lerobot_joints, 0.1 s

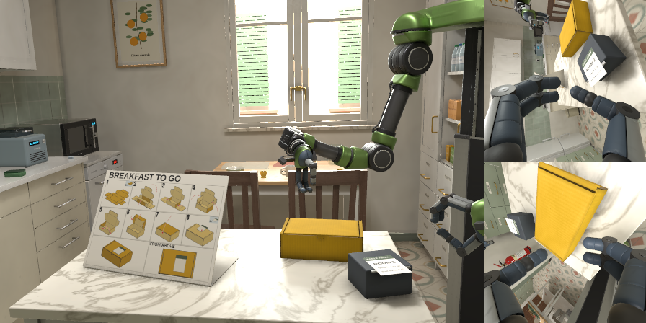R joints 21 13 98 77 -99 110, 564 -202 1030, 16 55 -82, -24 -78 -57, 48, tips 0 -33 129, 12 32 131, -12 32 130. L joints 28 34 70 33 -112 -98, 626 304 1060, 15 -94 -31, -5 30 -95, 13, tips 0 16 129, 12 -15 131, -12 -15 131. Torso joints 700. Base. Camera 1428 872 1381, -49 -86 -18, -87 50 -4
{"right_j1.pos": 20.6, "right_j2.pos": 13.4, "right_j3.pos": 97.6, "right_j4.pos": 77.1, "right_j5.pos": -98.7, "right_j6.pos": 109.7, "right_grip.pos": 38, "right_thumb_x.pos": 0.0, "right_thumb_y.pos": -33.3, "right_thumb_z.pos": 129.2, "right_index_x.pos": 11.5, "right_index_y.pos": 31.9, "right_index_z.pos": 131.0, "right_middle_x.pos": -11.5, "right_middle_y.pos": 32.0, "right_middle_z.pos": 130.4, "left_j1.pos": 27.7, "left_j2.pos": 33.7, "left_j3.pos": 70.4, "left_j4.pos": 32.8, "left_j5.pos": -111.9, "left_j6.pos": -98.3, "left_grip.pos": 11, "left_thumb_x.pos": 0.0, "left_thumb_y.pos": 15.6, "left_thumb_z.pos": 129.4, "left_index_x.pos": 11.5, "left_index_y.pos": -14.7, "left_index_z.pos": 130.8, "left_middle_x.pos": -11.5, "left_middle_y.pos": -15.0, "left_middle_z.pos": 130.9, "t1.pos": 700.0, "forward.pos": 0.0, "left.pos": 0.0, "turn_left.pos": 0.0}

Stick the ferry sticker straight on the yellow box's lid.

{"right_j1.pos": 20.7, "right_j2.pos": 13.5, "right_j3.pos": 97.5, "right_j4.pos": 77.2, "right_j5.pos": -98.8, "right_j6.pos": 109.6, "right_grip.pos": 38, "right_thumb_x.pos": 0.0, "right_thumb_y.pos": -33.3, "right_thumb_z.pos": 129.1, "right_index_x.pos": 11.5, "right_index_y.pos": 32.5, "right_index_z.pos": 130.8, "right_middle_x.pos": -11.5, "right_middle_y.pos": 31.6, "right_middle_z.pos": 129.7, "left_j1.pos": 27.6, "left_j2.pos": 33.6, "left_j3.pos": 70.7, "left_j4.pos": 32.7, "left_j5.pos": -112.0, "left_j6.pos": -98.1, "left_grip.pos": 11, "left_thumb_x.pos": 0.0, "left_thumb_y.pos": 15.1, "left_thumb_z.pos": 128.8, "left_index_x.pos": 11.5, "left_index_y.pos": -14.6, "left_index_z.pos": 130.9, "left_middle_x.pos": -11.5, "left_middle_y.pos": -15.5, "left_middle_z.pos": 130.6, "t1.pos": 700.0, "forward.pos": 1.2, "left.pos": 29.7, "turn_left.pos": -2.5}
